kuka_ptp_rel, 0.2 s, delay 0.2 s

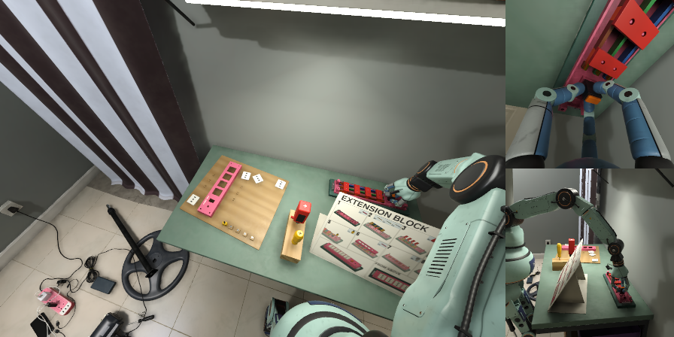R joints 25 61 71 7 31 -30, 612 -277 61, 22 -6 -97, 98 1 22, 16, tips 0 -17 146, 15 6 147, -13 6 146. Torso joints 319. Base. Camera 40 231 803, 58 17 -79, 29 -96 0

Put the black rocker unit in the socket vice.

PTP_REL {A1 0.06, A2 0.08, A3 0.90, A4 0.74, A5 -2.17, A6 -1.73}
GRIP(0.6)
